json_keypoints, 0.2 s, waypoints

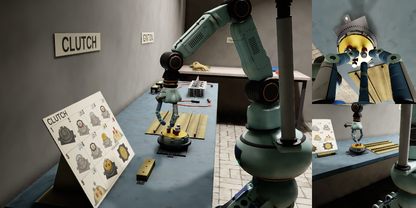R 364 186 106, 0 0 -100, 59 -81 0, 27, tips 0 -22 147, 19 10 146, -18 11 147. Base. Camera 260 1390 476, 13 -96 -24, -99 -14 3
{"arm": {"points": [363.8, 186.6, 226.0, 349.8, 205.0, 106.0, 377.2, 167.2, 106.0], "thumb": [0.0, -21.6, 146.7], "index": [18.6, 9.9, 146.4], "middle": [-18.5, 10.6, 146.7]}, "base": [0.0, 0.0, 0.000]}

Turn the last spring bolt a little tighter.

{"arm": {"points": [362.5, 187.3, 230.0, 345.7, 203.2, 109.9, 378.9, 170.5, 110.0], "thumb": [0.0, -21.4, 146.6], "index": [18.5, 10.9, 146.4], "middle": [-19.1, 10.9, 146.7]}}
